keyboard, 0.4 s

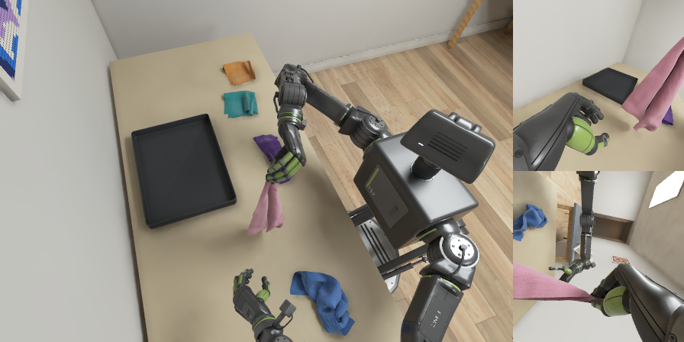R 45 675 391, -64 44 -63, 64 -14 -75, 0, tips 13 40 125, 22 47 125, 4 47 126, -13 47 122, -27 49 110. L 5 883 197, 23 66 71, 93 7 -37, 26, tips 16 -26 124, 21 -68 125, 4 -68 125, -13 -68 122, -28 -70 110. Base. Camera 1835, 0 85 52, 100 0 0

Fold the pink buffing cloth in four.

R> d21 r2 w9 q11 L> a4 f6 w23 k1 e7 j1 x1
